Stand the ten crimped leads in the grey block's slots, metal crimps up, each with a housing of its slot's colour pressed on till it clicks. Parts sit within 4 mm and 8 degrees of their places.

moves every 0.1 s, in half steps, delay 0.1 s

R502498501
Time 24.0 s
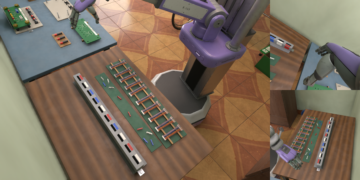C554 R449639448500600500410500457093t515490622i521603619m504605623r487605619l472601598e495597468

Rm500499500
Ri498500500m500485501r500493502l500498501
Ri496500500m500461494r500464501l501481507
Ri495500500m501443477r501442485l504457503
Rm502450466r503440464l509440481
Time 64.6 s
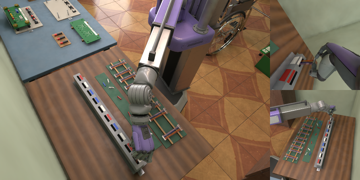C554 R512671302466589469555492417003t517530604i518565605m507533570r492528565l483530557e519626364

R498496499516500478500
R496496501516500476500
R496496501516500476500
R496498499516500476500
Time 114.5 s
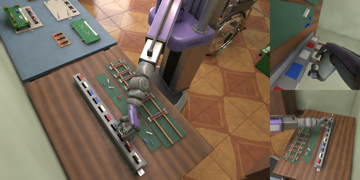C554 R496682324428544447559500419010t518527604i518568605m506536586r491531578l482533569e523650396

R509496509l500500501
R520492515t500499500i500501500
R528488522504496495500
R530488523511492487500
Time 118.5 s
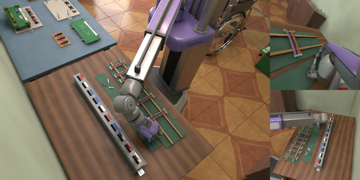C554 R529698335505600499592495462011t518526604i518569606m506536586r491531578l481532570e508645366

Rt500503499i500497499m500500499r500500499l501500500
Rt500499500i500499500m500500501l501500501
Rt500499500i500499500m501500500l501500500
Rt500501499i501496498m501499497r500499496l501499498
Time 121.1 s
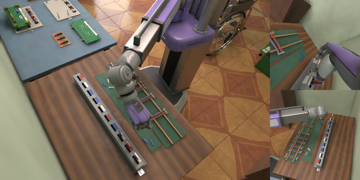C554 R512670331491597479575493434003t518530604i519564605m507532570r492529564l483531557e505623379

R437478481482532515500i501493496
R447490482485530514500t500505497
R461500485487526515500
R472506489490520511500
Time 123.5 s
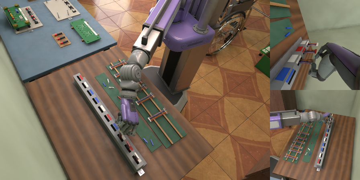C554 R497671325450574455555488418003t518530604i518564605m507532570r492529564l482531557e514632392

R500498500
hold
hold
hold
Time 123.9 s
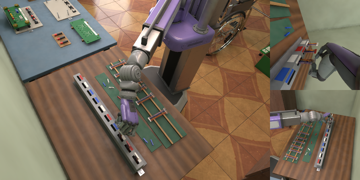C554 R497671324450574456555488418003t517530604i518565605m507532570r492529564l482531557e514632392

R499498504
hold
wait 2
R500498500
R501498498
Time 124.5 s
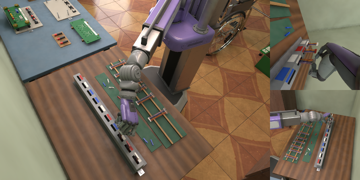C554 R496671325450574456555488418003t517530604i518565605m507532570r492529564l482531557e514632392

hold
R502496501
R502496501
hold
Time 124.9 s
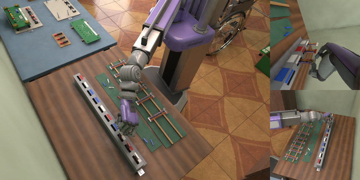C554 R497671324450574456555488417003t517530604i518565605m507532570r492529564l482531557e514632391

hold
hold
R499498504503500497500
R497498503505500491500
R495496503509500486500
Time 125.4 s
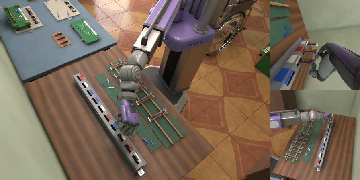C554 R497671324450575456555488417003t517530604i518565605m507532570r492529564l482531557e514632391

R496496501511500485500
R497496501512500483500
R497498501513500481500
R497496501515500480500
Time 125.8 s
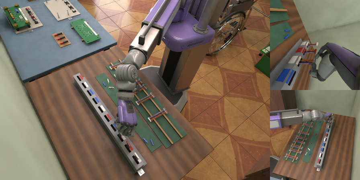C554 R496671324458582461554488417003t517530604i518565605m507532570r492529564l482531557e510629388

R496496501515500480500
R496496501515500480500
R496498501516500478500
R496498499516500478500
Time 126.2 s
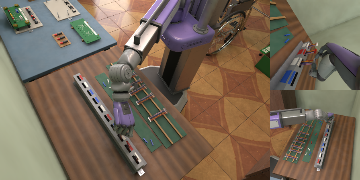C554 R496671324470590470552489415003t517530604i518565605m507532570r492529564l482531557e505626384

R496496499516500476500
R498496499516500476500
R498496499516500476500
R498498499516500478500
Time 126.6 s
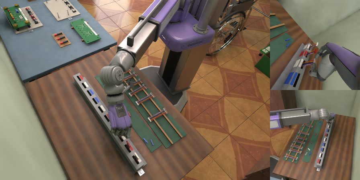C554 R496671324484597480551491414003t517530604i518565605m507532570r492529564l482531557e498624379

R496498501516500478500
R497498501516500478500
R497498501513500479500
R500498500509500486500
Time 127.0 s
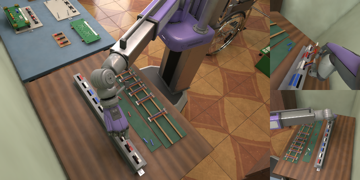C554 R496671324499600491550492413003t517530604i518565605m507532570r492529564l482531557e492623374

R499498502504500495500
hold
hold
hold
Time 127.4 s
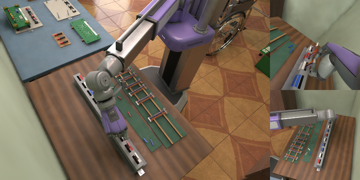C554 R496671324505600495549493413003t517530604i518565605m507532570r492529564l482531557e489623372

R501502503
R501506503
R501512503
R499512502
R499516502
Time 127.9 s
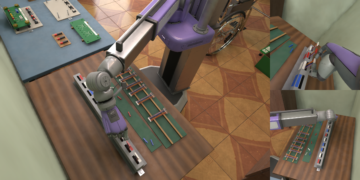C554 R496672324505600495549493413003t517530604i518565605m507532570r492529564l482531557e489624372

R499518502t500507497i502490496
R499518502t500509496i502489495
R499516502t501513494i502486494
R499510502t502514494i503485493
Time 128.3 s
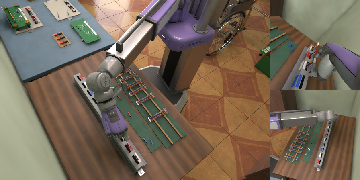C554 R496673324505600494549492413003t517530604i518565604m507532570r492529564l482531557e489625372

R499502502t502516493i503483492
R499494502
R499488502i499484492
R501480503t501515493i496486493
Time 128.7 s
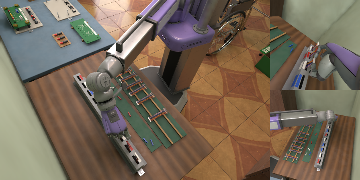C554 R496673324505600494549493413003t518530604i525563604m507532570r492529564l482531557e489624372

R501474503t501509496i496495497l501500500
Rt499491504i497512506m500502512r500501510l500501510
R499490502
Ri498508504m500503509
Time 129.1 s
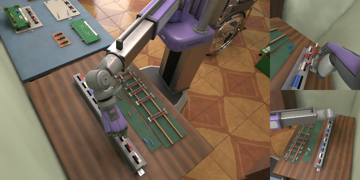C554 R496670324505600495549493413000t518540600i520556601m507533573r492529566l482530559e489621372

Rm499503508r499501503
Rr499501503l500501502
Rt500499501m500501503r500501503l500501502
Rt500497501i500503501m500500501r500501503l500501502
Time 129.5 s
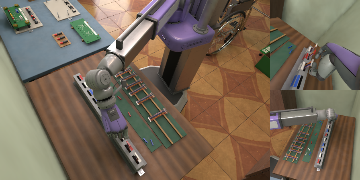C554 R496669324505600495549493413002t518533603i518564605m506536586r491530575l482531567e489621372

R501496503t500494501i499505500l500501503
R501492503500498500500
R503486503501490503500t500497500
R503484503503486505500i500501500
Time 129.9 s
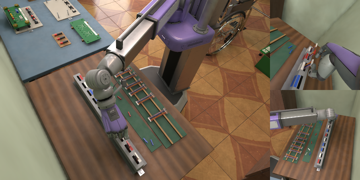C554 R496669324505600495549493413009t518527604i518568605m506536587r491531578l482533570e489621372

hold
hold
hold
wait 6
R501508503
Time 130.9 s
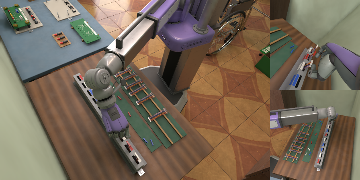C554 R496667324503600496555495416010t518527604i518569605m506536587r491531579l482533570e489619370

R501520503
R501524503
R499520502
R499512502
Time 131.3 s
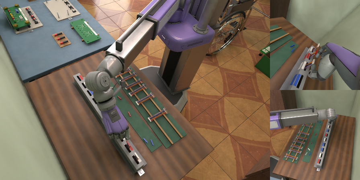C554 R497671325503600496555495416010t518527604i518569605m506536587r491531579l482533570e489622370

R499506502
R501502503
Rt500502500i500499500
Rt500505500i501496500
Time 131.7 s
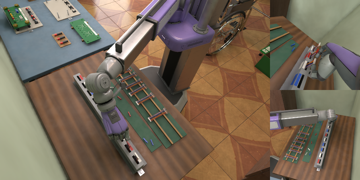C554 R496673324503600496555495416010t518527604i518569605m506536587r491531579l482533570e489623370

hold
Rt500501499i500499499r500500499
Rt500502499i500498499m500499496r500499496l501499497
Ri500498499m500498496l501499496
